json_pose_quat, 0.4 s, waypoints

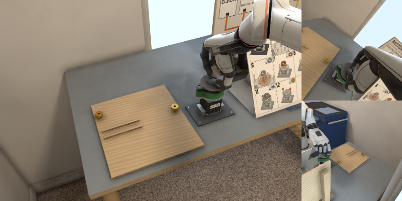R 556 -157 134, 3 -1 -100, 98 -22 3, 19, tips 24 39 155, 24 93 157, 9 64 90, -14 61 80, -31 60 72. Camera 107 315 635, 65 -35 -67, -53 -85 -7
{"arm": {"position": [0.556, -0.157, 0.134], "rotation": [0.013, 0.780, 0.625, 0.006], "gripper": 0.019, "thumb": [0.024, 0.039, 0.155], "index": [0.024, 0.093, 0.157], "middle": [0.009, 0.064, 0.090], "ring": [-0.014, 0.061, 0.080], "little": [-0.031, 0.060, 0.072]}}

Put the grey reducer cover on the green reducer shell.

{"arm": {"position": [0.556, -0.157, 0.132], "gripper": 0.003, "thumb": [0.023, 0.046, 0.153], "index": [0.025, 0.086, 0.154], "middle": [0.009, 0.064, 0.089], "ring": [-0.014, 0.061, 0.079], "little": [-0.030, 0.060, 0.072]}}
